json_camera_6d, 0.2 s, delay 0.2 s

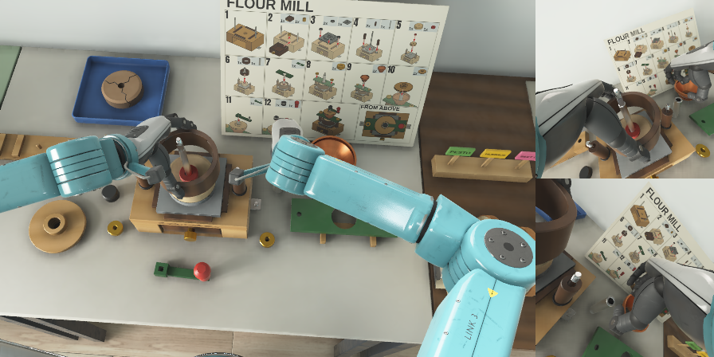R 26 -34 884, -2 41 91, 6 -91 41, 29, tips 16 16 107, 16 78 107, 6 44 74. L -143 -31 816, 42 41 81, -6 90 -43, 96, tips 15 14 122, 21 -111 121, 4 -107 125. Base. Camera 918, 2 -42 -91
{"right": {"position": [0.026, -0.034, 0.884], "rotation": [-0.998, -0.061, 0.010, 0.059, -0.908, 0.414], "gripper": 0.029, "thumb": [0.016, 0.016, 0.107], "index": [0.016, 0.078, 0.107], "middle": [0.006, 0.044, 0.074]}, "left": {"position": [-0.143, -0.031, 0.816], "rotation": [0.907, -0.127, -0.402, -0.064, 0.901, -0.428], "gripper": 0.096, "thumb": [0.015, 0.014, 0.122], "index": [0.021, -0.111, 0.121], "middle": [0.004, -0.107, 0.125]}, "base": [0.000, 0.000, 0.000]}

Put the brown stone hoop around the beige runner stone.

{"right": {"position": [0.026, -0.034, 0.884], "rotation": [-0.998, -0.061, 0.011, 0.060, -0.908, 0.415], "gripper": 0.029, "thumb": [0.016, 0.016, 0.107], "index": [0.016, 0.078, 0.107], "middle": [0.007, 0.044, 0.074]}, "left": {"position": [-0.143, -0.024, 0.830], "rotation": [0.906, -0.127, -0.403, -0.064, 0.902, -0.427], "gripper": 0.093, "thumb": [0.014, 0.003, 0.124], "index": [0.021, -0.101, 0.124], "middle": [0.005, -0.096, 0.126]}, "base": [0.000, 0.000, 0.000]}
